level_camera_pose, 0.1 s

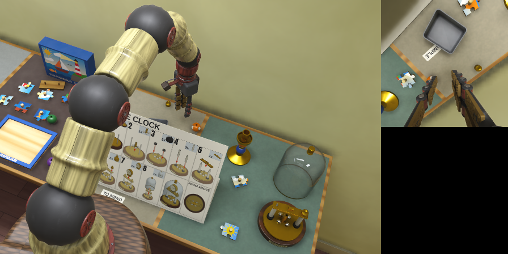R 75 1145 975, 3 100 2, -51 0 86, 35. Base. Camera 1245, 7 79 61, 100 -9 0
R519786494503600502449500586035 B500500500

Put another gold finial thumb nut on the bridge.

R511788506503600503428500570035
